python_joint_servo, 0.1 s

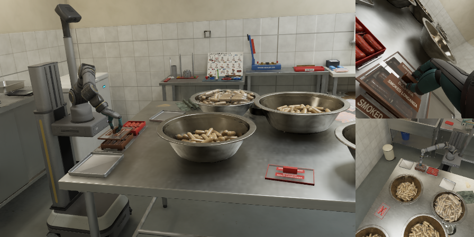R joints 35 44 -28 67 57 61 -78, 479 -377 939, 0 0 -100, 100 3 0, 7, tips 13 27 104, 17 47 106, 4 47 105. Torso joints 493. Base. Camera 1143 -1673 1433, -25 92 -30, 97 24 -6
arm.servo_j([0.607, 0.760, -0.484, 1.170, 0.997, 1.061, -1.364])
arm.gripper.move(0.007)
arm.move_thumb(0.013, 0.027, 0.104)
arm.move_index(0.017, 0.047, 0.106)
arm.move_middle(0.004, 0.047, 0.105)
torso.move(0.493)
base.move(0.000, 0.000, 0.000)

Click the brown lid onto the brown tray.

arm.servo_j([0.607, 0.769, -0.477, 1.180, 1.004, 1.045, -1.377])
arm.gripper.move(0.000)
arm.move_thumb(0.014, 0.040, 0.100)
arm.move_index(0.017, 0.038, 0.102)
arm.move_middle(0.004, 0.044, 0.103)
